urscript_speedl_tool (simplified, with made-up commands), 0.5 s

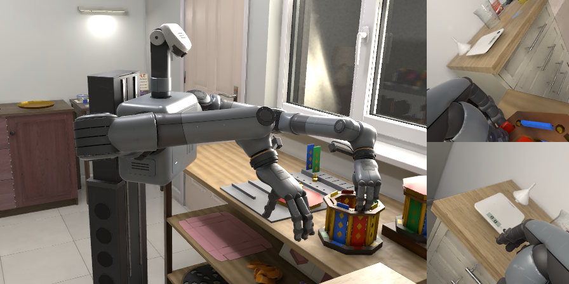R 175 439 909, 0 100 0, 66 0 -75, 96, tips 17 -13 122, 29 106 123, 6 107 125, -18 107 121. L 444 516 1187, 1 100 -8, 4 8 100, 0, tips 17 -40 123, 24 -55 124, 6 -53 124, -14 -43 56. Base. Camera 665, 1 27 96, 100 -2 0

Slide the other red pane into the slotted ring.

right: speedl(in_tool([0.000, 0.000, 0.000, 0.00, 0.00, 0.00]), a=5)
right: rq_move(0)
right: set_thumb([0.000, 0.000, 0.000])
right: set_index([0.000, 0.000, 0.000])
right: set_middle([0.000, 0.000, 0.000])
right: set_ring([0.000, 0.000, 0.000])
left: speedl(in_tool([0.000, 0.000, -0.002, 0.00, 0.00, 0.00]), a=5)
left: rq_move(239)
left: set_thumb([-0.007, 0.052, 0.019])
left: set_index([0.002, -0.033, 0.011])
left: set_middle([0.000, -0.030, 0.013])
left: set_ring([0.000, 0.000, 0.000])
set_base([0.000, 0.000, 0.000])
